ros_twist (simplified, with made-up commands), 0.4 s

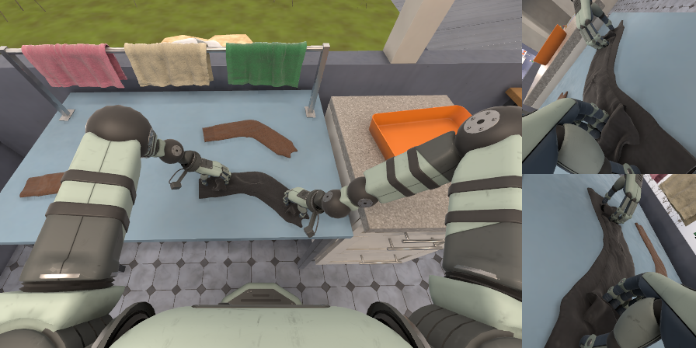R 414 -109 814, 1 1 -100, 74 67 1, 45, tips 13 9 105, 18 67 105, 3 67 105, -11 65 102. L 512 157 815, 1 -1 -100, -13 99 -1, 56, tips 12 -5 105, 18 -74 105, 3 -73 104, -10 -74 102. Base. Head 0 57. Camera 124 0 1477, 54 0 -84, 0 -100 0

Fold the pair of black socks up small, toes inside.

right_twist: {linear: {x: 0.010, y: 0.007, z: 0.000}, angular: {x: 0.00, y: 0.00, z: 0.00}}
right_gripper: {position: 0.032}
right_thumb: {thumb_x: 0.000, thumb_y: 0.012, thumb_z: 0.001}
right_index: {index_x: 0.000, index_y: -0.010, index_z: 0.000}
right_middle: {middle_x: 0.000, middle_y: -0.009, middle_z: 0.000}
right_ring: {ring_x: 0.000, ring_y: -0.015, ring_z: 0.000}
left_twist: {linear: {x: 0.000, y: 0.000, z: 0.000}, angular: {x: 0.00, y: 0.00, z: 0.00}}
left_gripper: {position: 0.055}
left_thumb: {thumb_x: 0.000, thumb_y: 0.000, thumb_z: 0.000}
left_index: {index_x: 0.000, index_y: 0.000, index_z: 0.000}
left_middle: {middle_x: 0.000, middle_y: -0.002, middle_z: 0.003}
left_ring: {ring_x: 0.000, ring_y: 0.000, ring_z: 0.000}
cmd_vel: {linear: {x: 0.000, y: 0.000}, angular: {z: 0.000}}
head: {pan: 0.00, tilt: 0.00}
